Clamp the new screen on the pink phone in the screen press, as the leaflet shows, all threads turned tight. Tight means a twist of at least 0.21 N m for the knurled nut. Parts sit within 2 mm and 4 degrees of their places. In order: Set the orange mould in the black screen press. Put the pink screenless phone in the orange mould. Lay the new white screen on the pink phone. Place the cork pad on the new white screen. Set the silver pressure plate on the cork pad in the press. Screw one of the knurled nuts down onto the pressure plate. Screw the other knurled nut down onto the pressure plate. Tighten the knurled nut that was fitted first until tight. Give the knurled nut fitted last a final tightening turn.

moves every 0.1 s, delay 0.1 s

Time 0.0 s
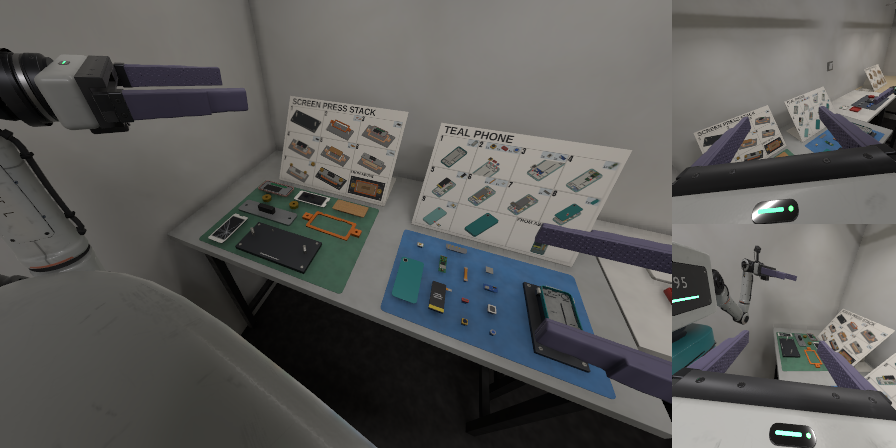C544 R553551284416514552553503585128e597597200 L464523344584511553553500415128e404589295 E534544

hold
B500500502
B502500508
B504500516
B505500524
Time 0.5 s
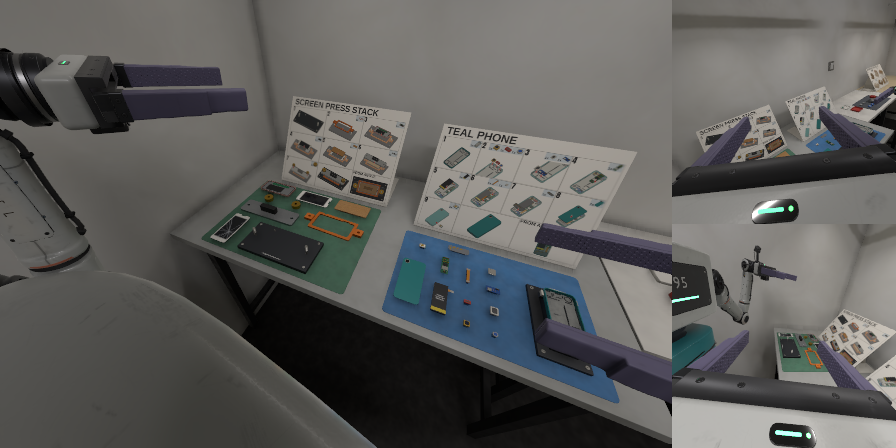C544 R553551285415514551552503585128e597597200 L463522344584511553554500416128e404589295 E534544

B507500531
R499500500 L499500500 B508500539
B510501546
L499500500 B511501552
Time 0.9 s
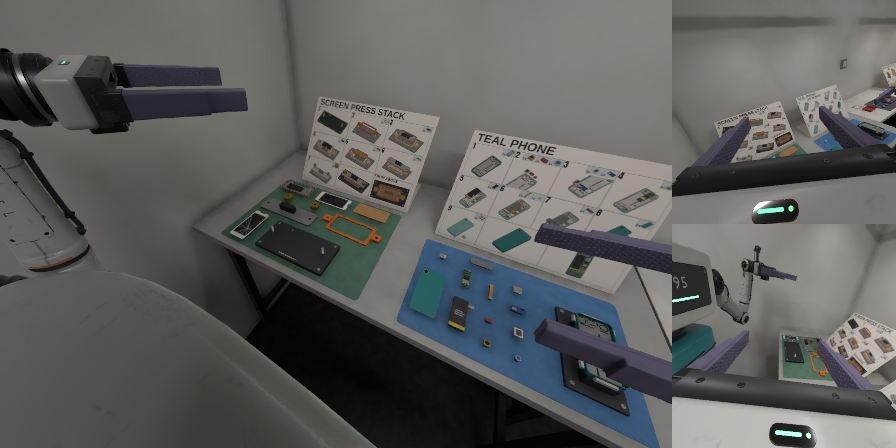C543 R551545288415514551551503586128e596591202 L461517346583511554554500416128e403583298 E534544

B513501558
B514500563
R500500501 L500500500 B515501568
B515501572
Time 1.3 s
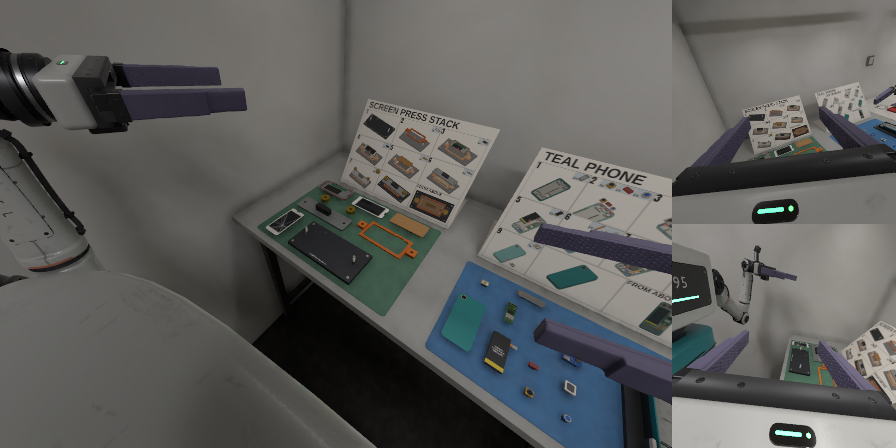C544 R551551288414514550551503586128e596597202 L460523346583511555555500417128e404590297 E534544

B516501576
B517501578
L500500500 B518501580
B518501581
